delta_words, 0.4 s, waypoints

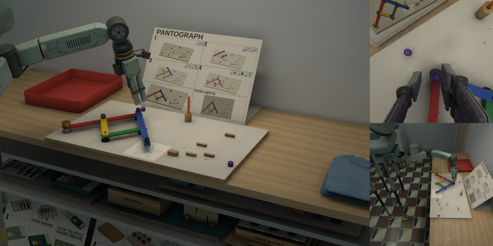R -158 659 1794, 22 97 13, 51 -1 -86, 31. Base. Camera 753, 0 39 92, 100 0 0

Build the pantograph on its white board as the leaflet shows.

R right 3 up 1 away 52 ccw 26
